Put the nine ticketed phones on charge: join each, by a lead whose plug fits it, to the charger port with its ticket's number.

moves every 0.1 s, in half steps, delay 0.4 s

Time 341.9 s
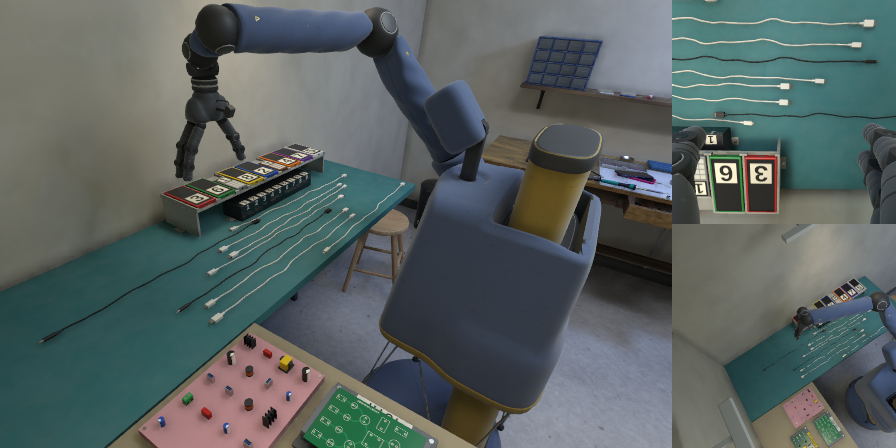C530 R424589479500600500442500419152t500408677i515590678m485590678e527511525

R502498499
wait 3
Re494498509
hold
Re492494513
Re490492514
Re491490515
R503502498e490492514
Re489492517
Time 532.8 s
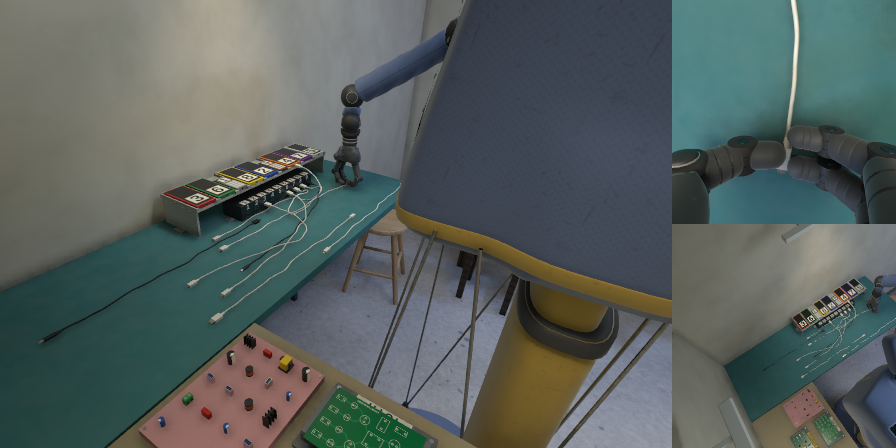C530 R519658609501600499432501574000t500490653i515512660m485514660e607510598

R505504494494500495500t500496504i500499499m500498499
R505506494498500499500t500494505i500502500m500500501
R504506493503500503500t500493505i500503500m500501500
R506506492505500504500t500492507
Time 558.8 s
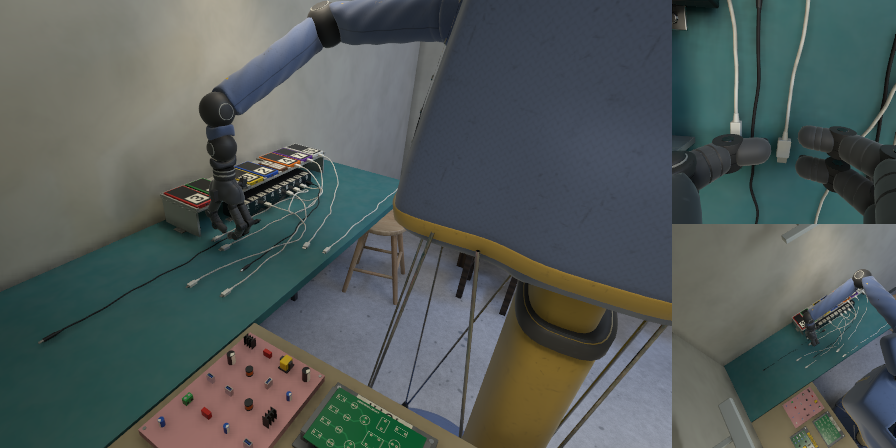C530 R425649486499600496586498449023t500477659i515522660m485522660e493509555

hold
R503506497
R505516497499498502500
R505522497
R503524497
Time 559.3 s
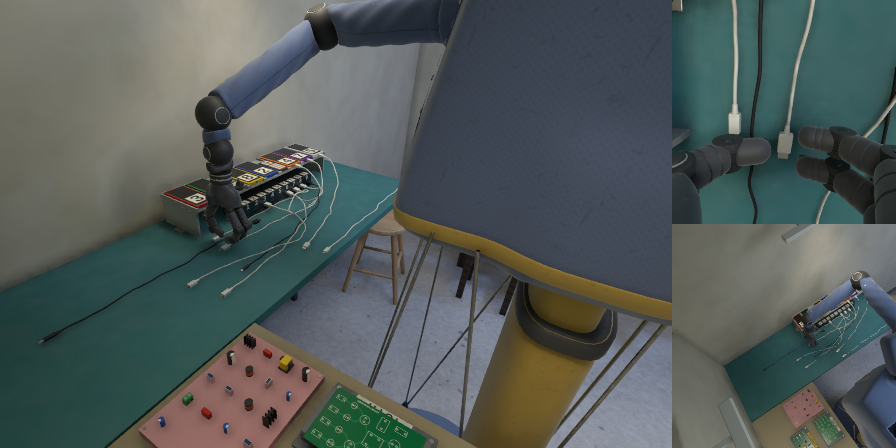C530 R425650485500600496586498449023t500477659i515522660m485522660e492510554

R503520497502500501500
R503514497
R501508496e497504495
R500504497
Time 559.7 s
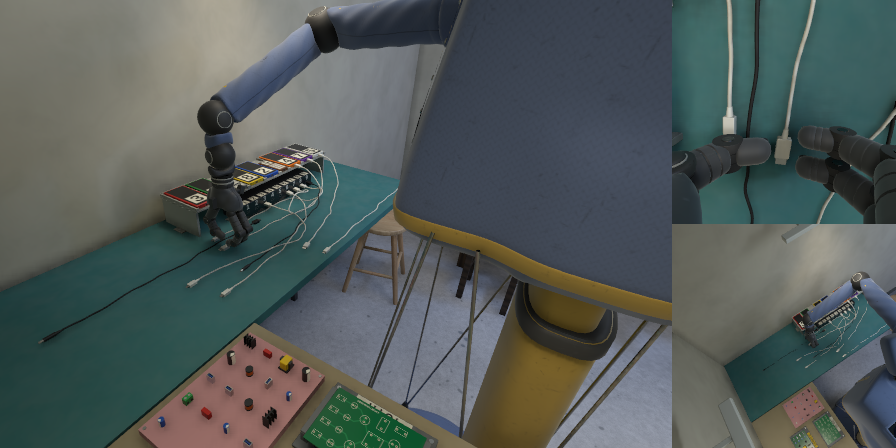C530 R425654485499600496587499450023t500477659i515522660m485522660e492513554

hold
hold
hold
hold
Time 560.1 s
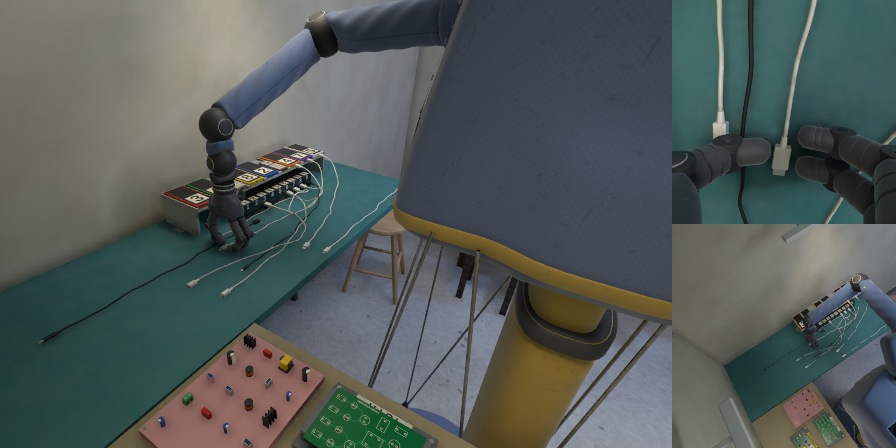C530 R426658484498600496587499450022t500477658i515522660m485522660e492514553

hold
Rt500504500i500496500m500495499
R500500497
Rt500504500i500495500m500495500
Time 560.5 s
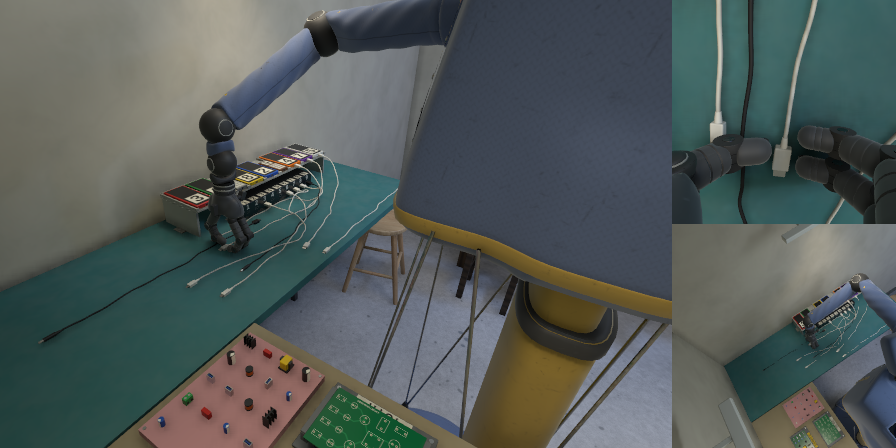C530 R425658485498600496587500450022t500477658i515521660m485522660e491514553

R501500496t500503500i500496500m500495500
Rt500503500i500496500m500495500
Rt500503500i500496501m500499500
Rt500498500i500496501m500501500
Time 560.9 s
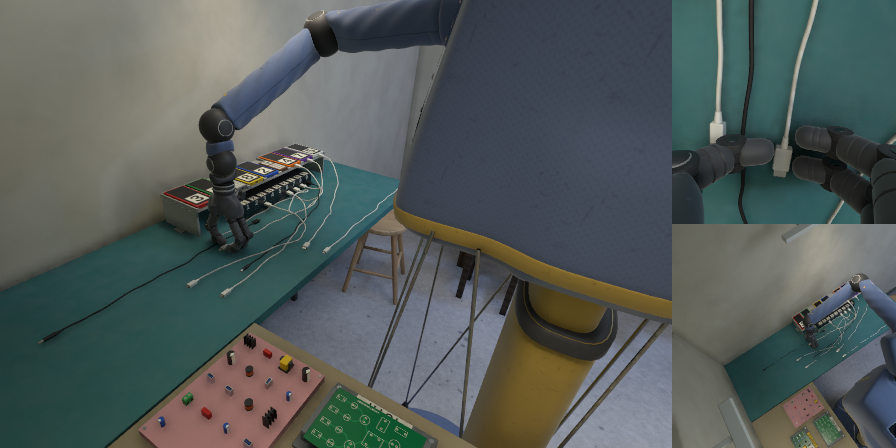C530 R425658485498600496587499450016t500480658i515519659m485518660e491514553

Ri500496501
Ri500495500
Ri500495500
Ri500495500
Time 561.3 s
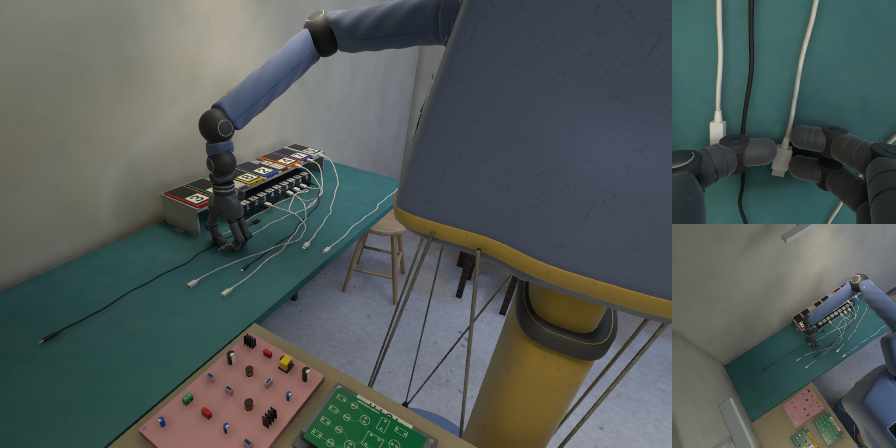C530 R425658484498600496587499450010t500482659i515514660m485516660e491514553

Ri500495501
hold
Ri500495500
Ri500495500
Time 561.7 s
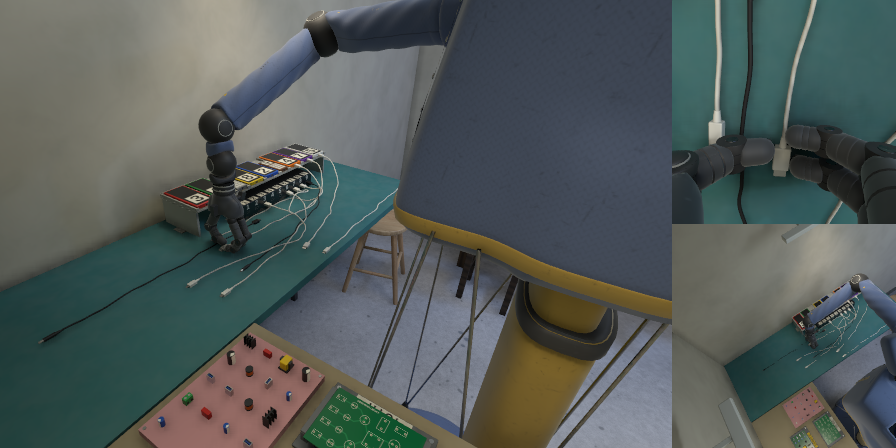C530 R425658484499600496587499450011t500480658i515510660m485516660e491514553

Rt500506498i500497498m500496498
R500502500t500511495i500494496m500492496
Rt500514493i500491494m500489495
R501502498
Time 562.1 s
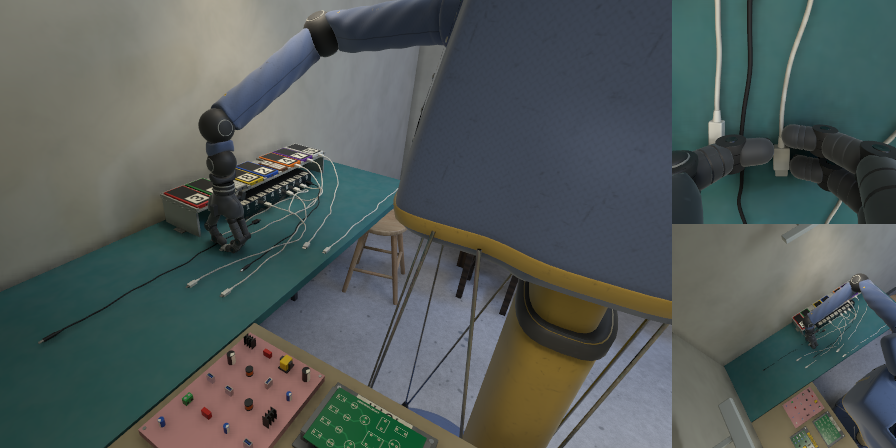C530 R425658484499600496587499450010t500479659i515507660m485517660e491514552

hold
Rt500512494
hold
R501496498
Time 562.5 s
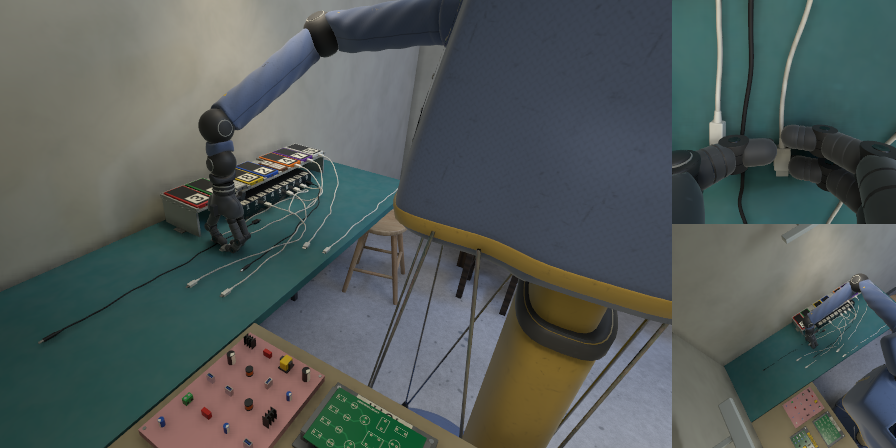C530 R425658484499600496587499450006t500482658i515507659m485515659e491514553

R501490498500502500500
R504482498500504500500
R508472499500512500500
R515464504500522500500
R522464508500532500500
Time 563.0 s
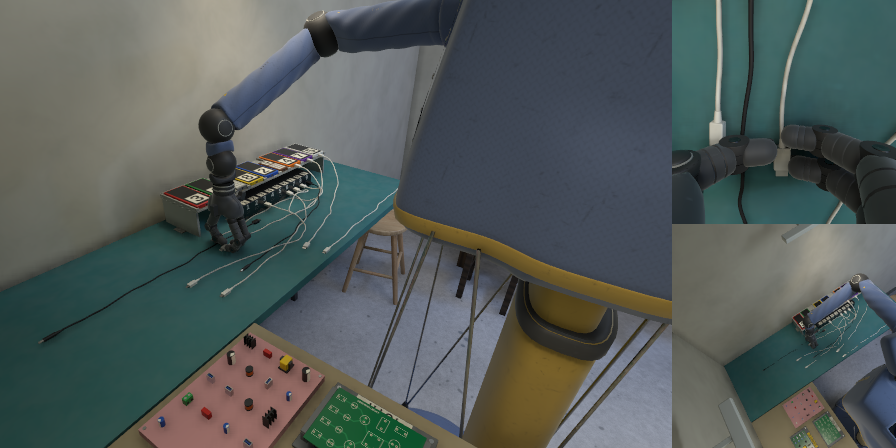C530 R425658484499600496587499450006t500482658i515507660m485515660e491514553

R528468510500542500500
R535472514498548499500
R539476519498552499500e539504535
R542478522500556500500e543500539
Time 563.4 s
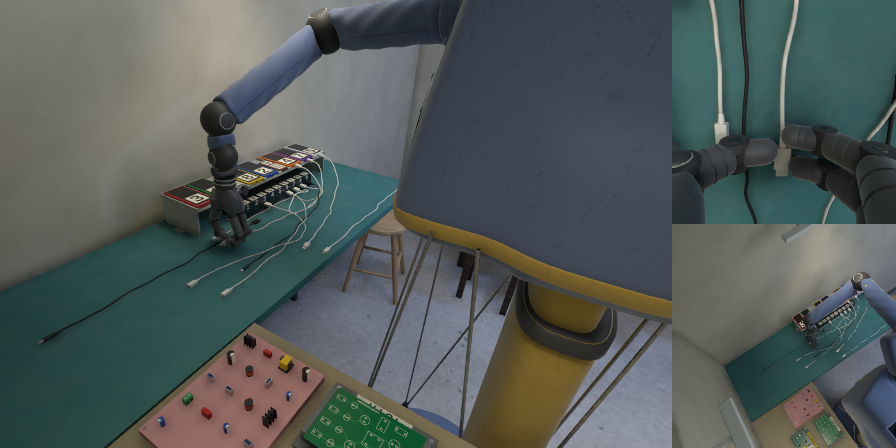C530 R427653485498600496581499442006t500482658i515507660m485515660e494512556

R543482523500556500500e545504537
R548484527500554500500
R553486533500554500500
R556490542500554500500
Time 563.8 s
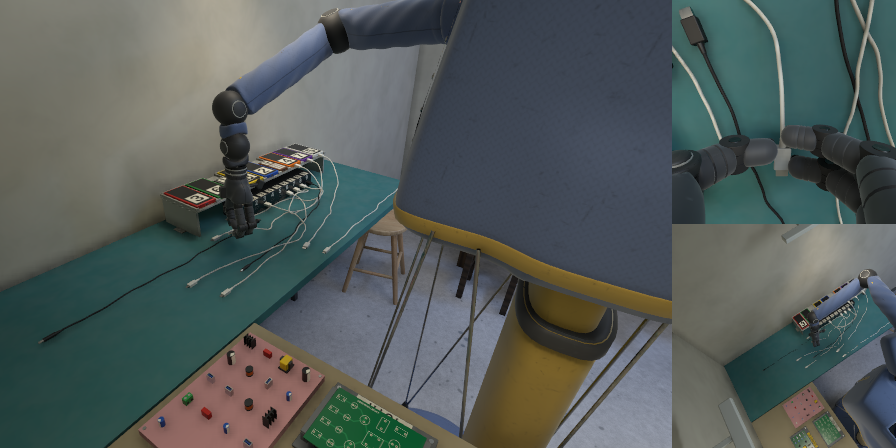C530 R434647489497600496555499417006t500482658i515507660m485515660e502512563

R556494549500554500500
R558494558500550500500e572500544
R558496568500546500500e578498544
R555498582500544500500e585496545
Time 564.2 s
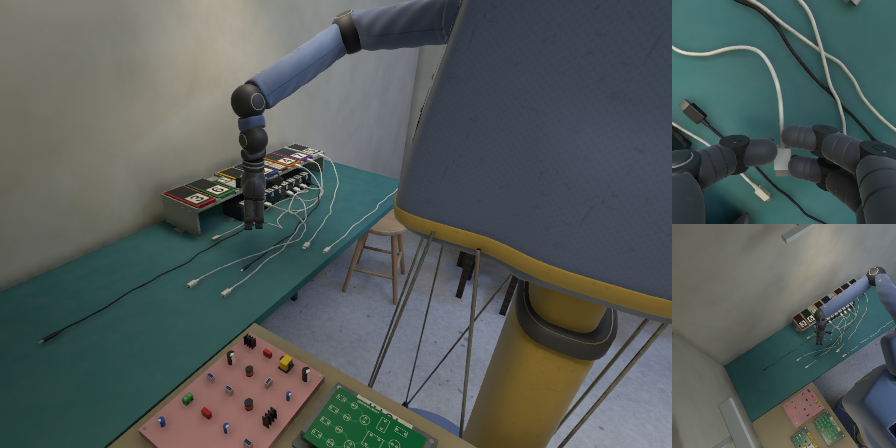C530 R446643497494600498511499401006t500482658i515507660m485515660e517514575

R550502590501540498500
R538504599501534498500
R522508602500528500500
R503514593500520500500e554500519
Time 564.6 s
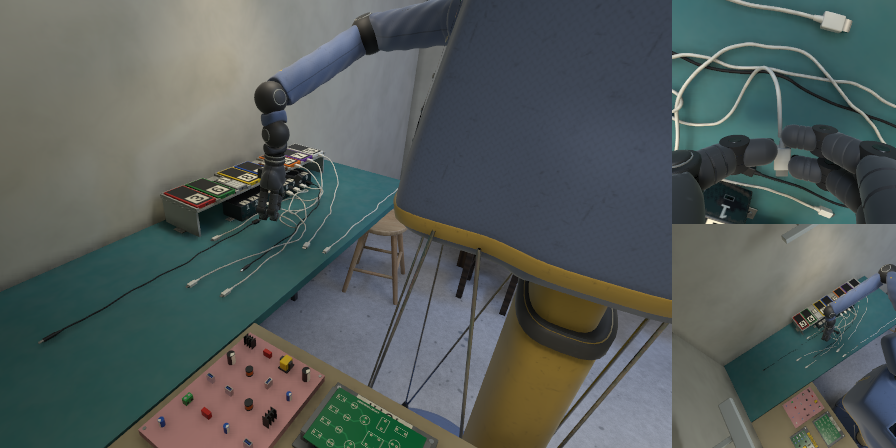C530 R457642509493600500477499403006t500482658i515507660m485515660e529513582

R488518584500516500500e529502509
R476516563502510501500e509502502
R475514546502504501500e497508497
R477508531502502501500
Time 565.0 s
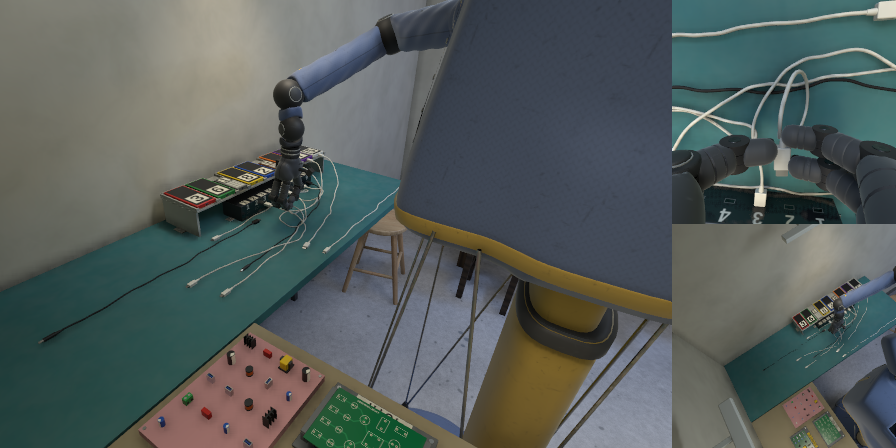C530 R466644531494600502452498412006t500482658i515507660m485515660e548513590

R486506517
R492500506
hold
hold
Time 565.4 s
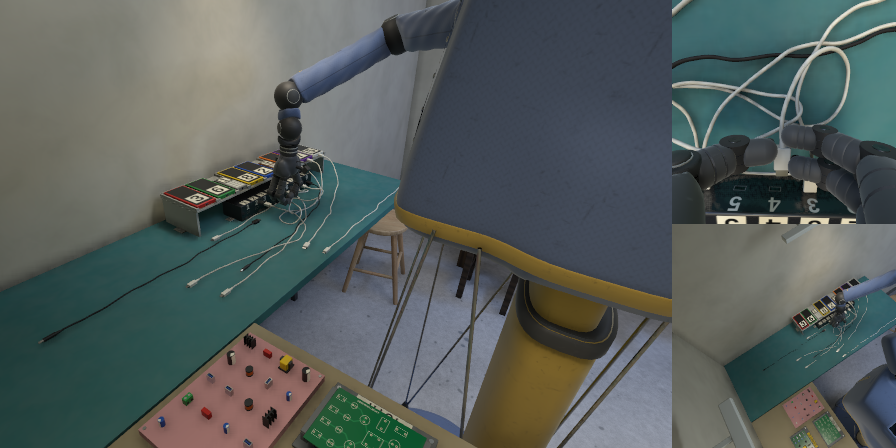C530 R461648546494600502445498417006t500482658i515507660m485515660e551513591

hold
hold
R498500499
R497502500498500499500
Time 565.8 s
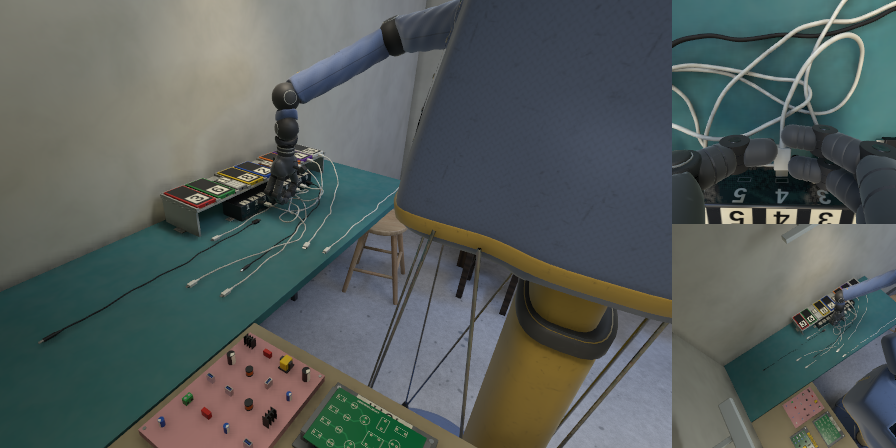C530 R459649549494600502444498417006t500482658i515507660m485515660e551514591

R494504501496498499500
R493504502496496499500
R492504504
R492502504497498500500
R493502502
